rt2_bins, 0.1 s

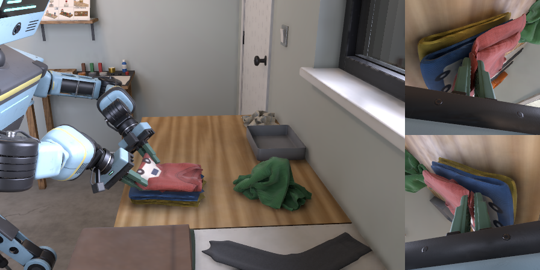R 529 -65 68, 68 32 -66, -71 6 -70, 8. L 546 78 71, 62 -42 -66, 71 -5 70, 8. Base. Camera 723 -1060 602, -2 93 -36, 100 2 0

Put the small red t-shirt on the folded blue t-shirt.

0 128 128 128 128 127 129 246 127 128 128 128 127 130 245 128 128 128
